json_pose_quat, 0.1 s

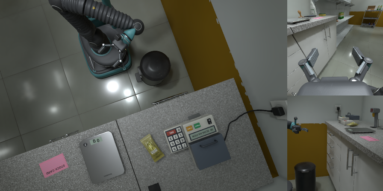R 349 53 841, 45 -89 -9, -89 -45 2, 96. Camera 634 150 1733, -5 3 -100, 34 94 1
{"arm": {"position": [0.349, 0.053, 0.841], "rotation": [0.359, 0.632, -0.382, 0.570], "gripper": 0.096}}

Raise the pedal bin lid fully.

{"arm": {"position": [0.353, 0.056, 0.818], "rotation": [0.357, 0.630, -0.438, 0.532]}}
